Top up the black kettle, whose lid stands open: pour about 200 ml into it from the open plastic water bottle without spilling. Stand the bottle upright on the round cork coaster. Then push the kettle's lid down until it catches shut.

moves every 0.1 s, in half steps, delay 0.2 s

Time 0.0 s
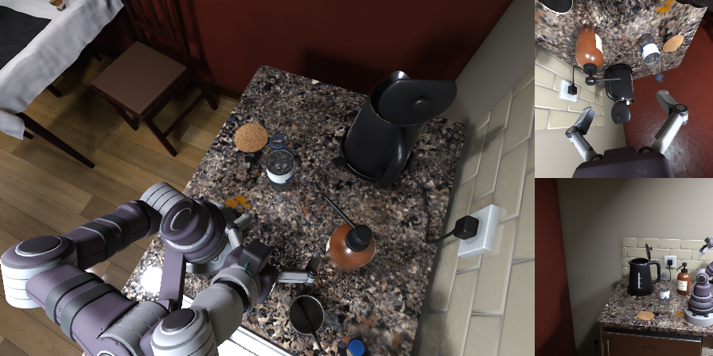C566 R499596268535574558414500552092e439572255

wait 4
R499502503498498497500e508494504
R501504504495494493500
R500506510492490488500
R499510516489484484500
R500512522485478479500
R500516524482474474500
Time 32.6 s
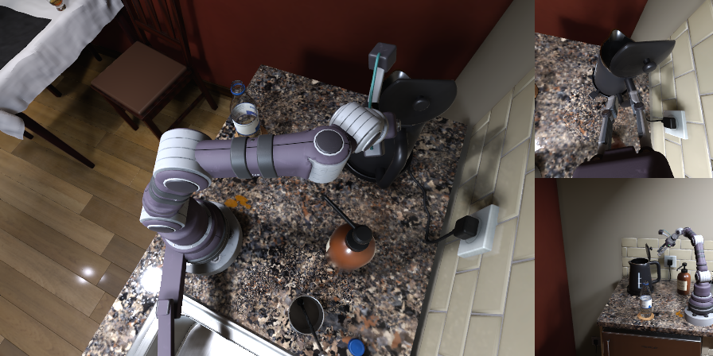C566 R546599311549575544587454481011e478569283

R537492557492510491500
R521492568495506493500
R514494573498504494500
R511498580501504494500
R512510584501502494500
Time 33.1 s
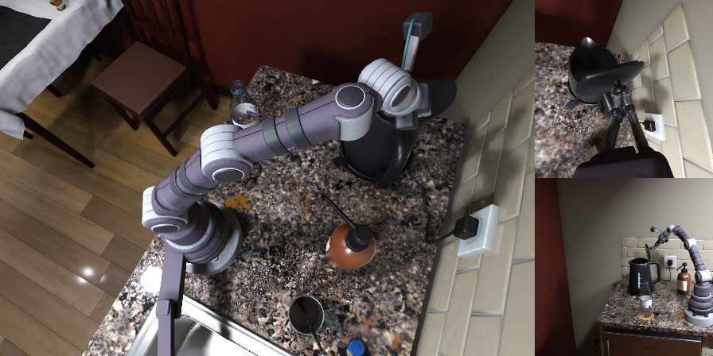C566 R555597320558574535582447477000e485576290

R510522585501502494500
R509534579
R510538571
R507536556502500499500
R504528541
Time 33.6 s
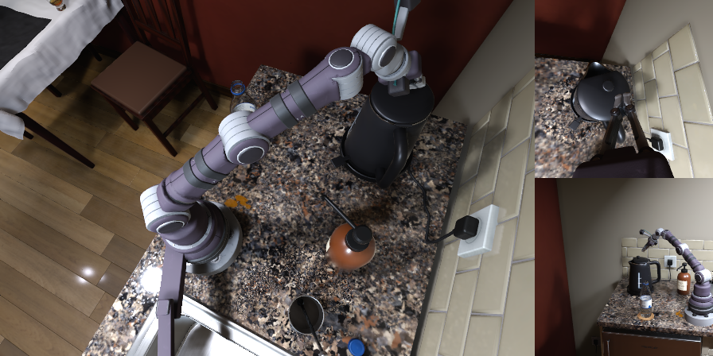C566 R557601336561572534579444475000e489584300

R502518523e498514518
R501510512e495502511
Re496498505
hold
hold
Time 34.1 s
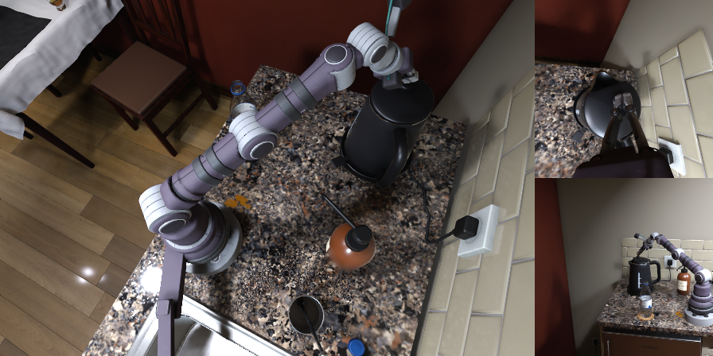C566 R558605342561571535579444475000e490589304

hold
hold
R500502500
R501504502
R503506501
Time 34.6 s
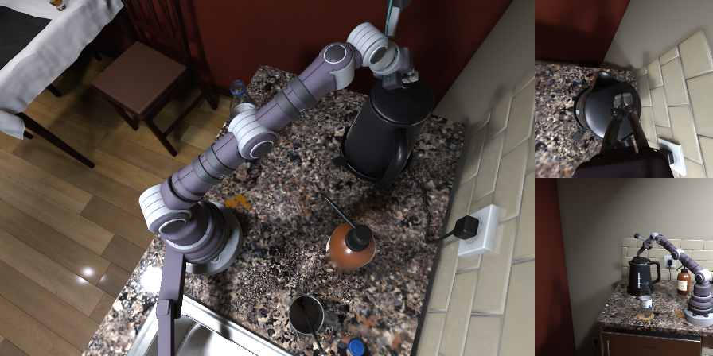C566 R558605342561571535579444475000e490589304

R504510502
R503512501e497494499
R501516502
R500520500
R500522500
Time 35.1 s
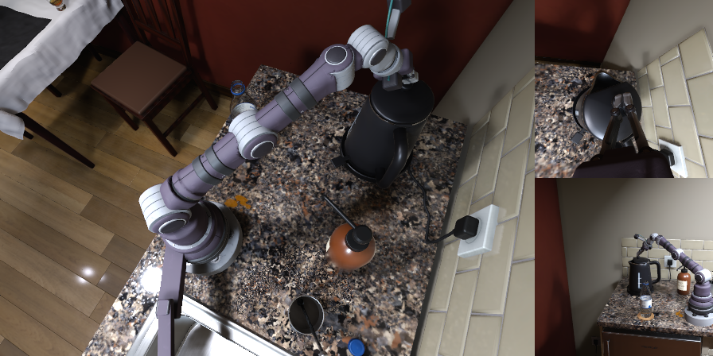C566 R558606342561571535579444475000e490588304

R500526500
R500530500
R500534500
R500536500
R501538497
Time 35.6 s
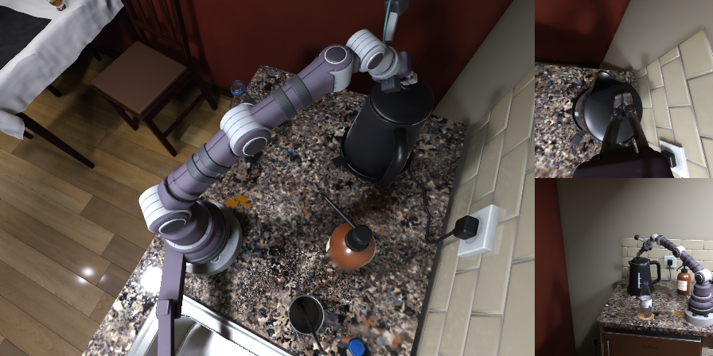C566 R558607342562570536578443474000e488585303

R501542497
R500500500500500500500
hold
hold
hold
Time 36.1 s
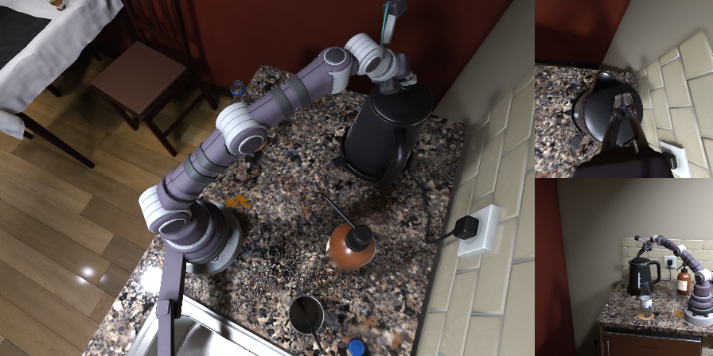C566 R558607342563569536578442474000e487583302

hold
hold
R500500500498500501511
R497492499498500501540
R492476496
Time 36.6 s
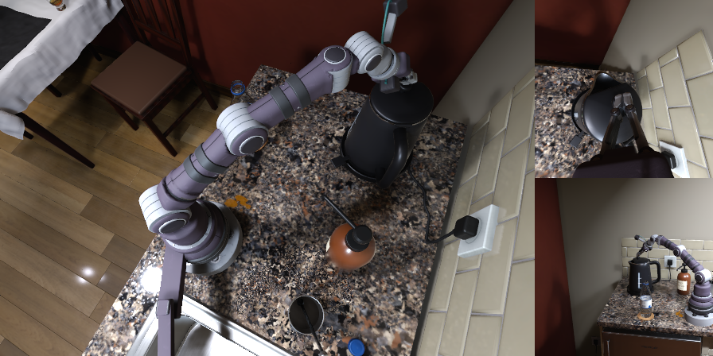C566 R558607342563569536578443474000e487583302

R487462492500500500540
R475450485500500500540
R461446479500500500540
R452450473500500500540
R449458472500500500540
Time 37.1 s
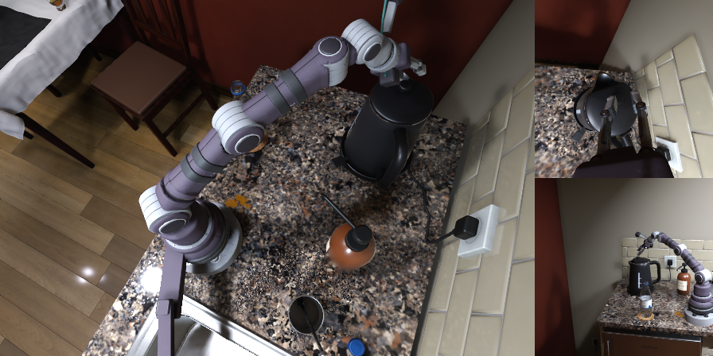C566 R555600340563569536578443474033e485579301

R456468475500500500540
R464476479500500500540
R473482485500500500533
R482488491
hold
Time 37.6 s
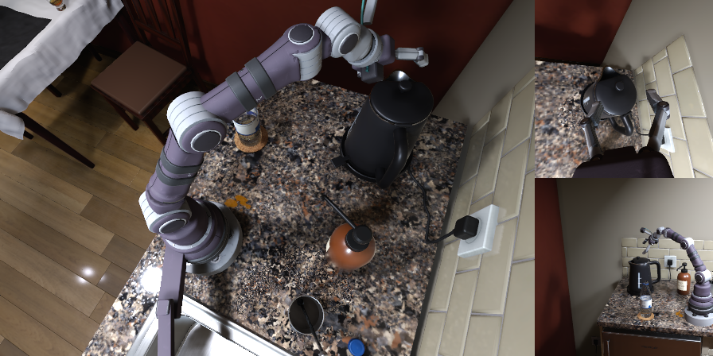C566 R546593335563569536578442474077e475569296

R496498498
hold
hold
hold
hold
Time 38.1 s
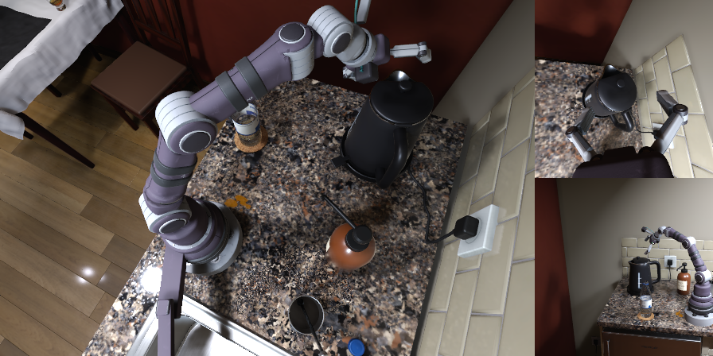C566 R545592334563569536578442474092e474568295

hold
hold
hold
hold
hold
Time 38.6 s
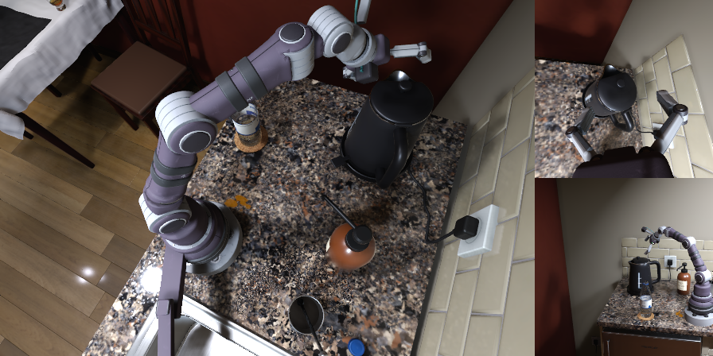C566 R545592334563569536578443474092e474568295

hold
hold
hold
hold
hold
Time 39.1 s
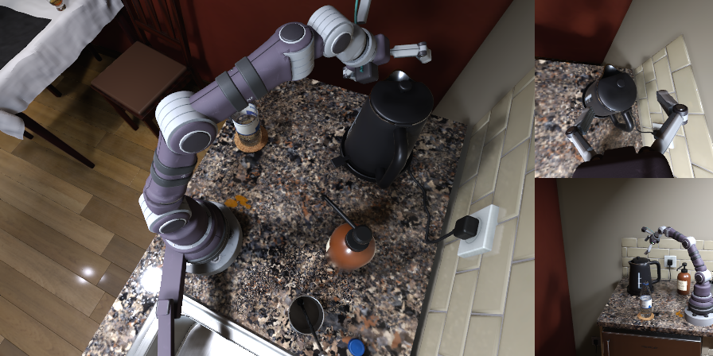C566 R545592334563569536578443474092e474568295

hold
hold
hold
hold
hold
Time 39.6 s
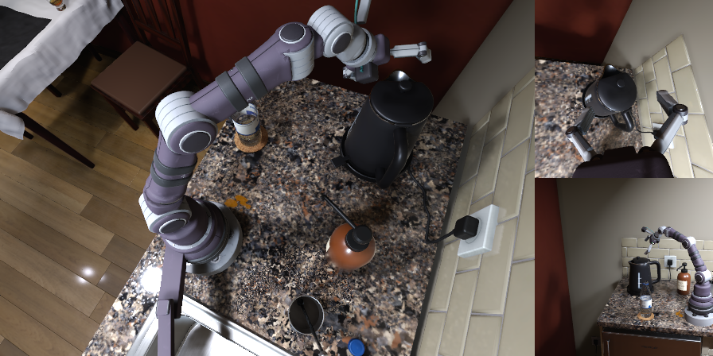C566 R545592334563569536578443474092e474568295

done
